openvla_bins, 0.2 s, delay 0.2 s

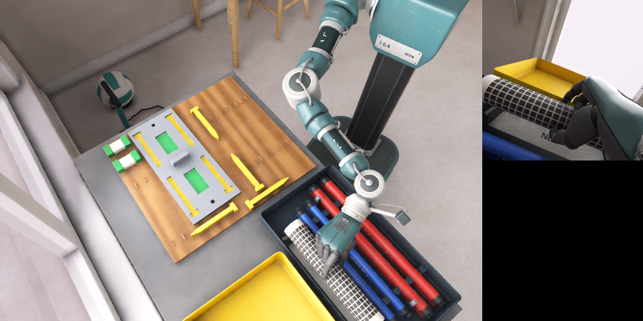R 224 265 909, -11 89 44, -73 23 -65, 29, tips 14 16 124, 15 77 126, 6 45 62, -11 43 56, -22 42 51. Base. Camera 1005, -3 -50 -87

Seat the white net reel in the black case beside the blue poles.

127 128 128 128 128 128 38 128 128 128 128 128 128 128 128 128 128 128 128 128 128 128 128 128 128
